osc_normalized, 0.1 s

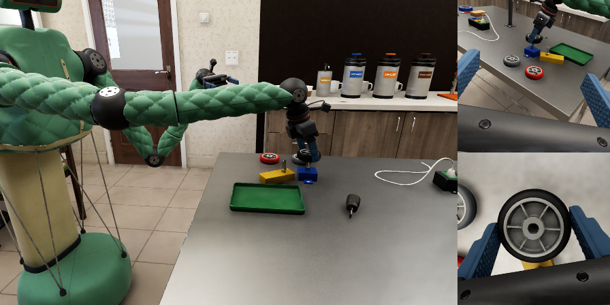R 1125 26 89, 30 18 -94, 52 -85 0, 74. L 722 374 248, 77 -63 -7, -63 -76 -12, 110. Camera 1147 -857 419, -30 88 -36, 95 32 0

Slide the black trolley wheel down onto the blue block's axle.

[0.001, -0.001, -0.013, 0.000, 0.000, 0.000, -0.16, 0.000, 0.000, 0.000, 0.000, 0.000, 0.000, -1.00]
